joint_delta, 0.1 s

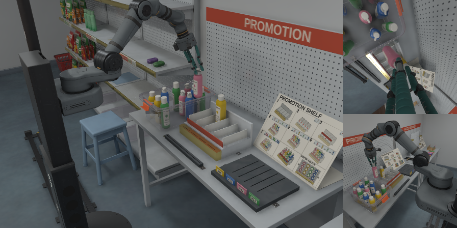R joints 18 -29 39 79 -38 59 -101, 714 -36 324, 28 -24 -93, 92 34 19, 31. Torso joints 902. Base. Camera -271 -1465 944, 44 78 -45, 86 -51 -5

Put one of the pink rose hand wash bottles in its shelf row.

R519529560461512454477470 B500500500
